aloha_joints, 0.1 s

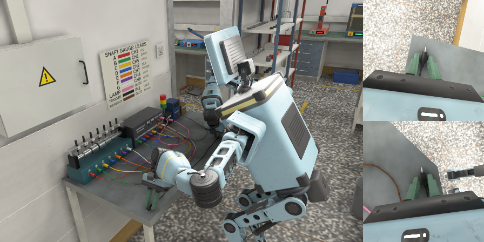R joints 140 9 -116 126 -77 90 20, 322 -120 17, -1 -50 -87, -100 1 0, 22. L joints 137 100 -115 131 -124 100 -58, 320 552 16, -1 50 -87, 100 1 -1, 22. Torso joints 323. Base. Camera -272 1227 829, 48 -76 -44, -85 -52 -3
[2.392, 1.753, -2.010, 2.292, -2.171, 1.749, -1.019, 0.20, 2.435, 0.162, -2.017, 2.194, -1.352, 1.569, 0.350, 0.20, 0.323, 0.000, 0.000, 0.000]

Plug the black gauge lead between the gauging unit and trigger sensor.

[2.391, 1.755, -2.009, 2.293, -2.172, 1.747, -1.024, 0.20, 2.435, 0.162, -2.017, 2.194, -1.352, 1.569, 0.349, 0.20, 0.324, 0.000, 0.000, 0.000]
